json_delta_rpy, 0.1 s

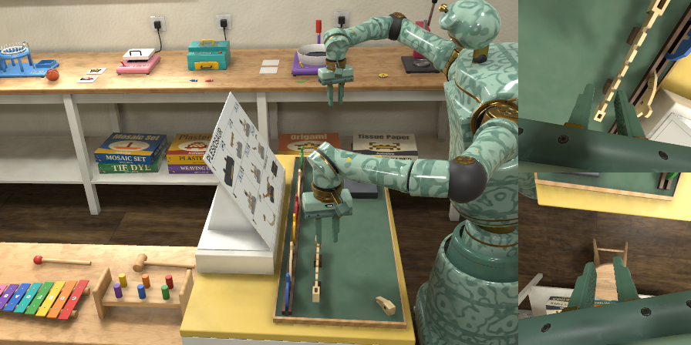R 508 -277 178, -1 0 -100, 94 34 -1, 24. L 527 425 114, 0 -1 -100, 98 20 -1, 28. Base. Camera 516 1536 927, 13 -86 -49, -99 -12 -5

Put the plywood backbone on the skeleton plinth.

{"left": {"position": {"x": 6.5, "y": 7.8, "z": -8.2}, "rotation": {"roll": 0.1, "pitch": -0.2, "yaw": -3.1}}}
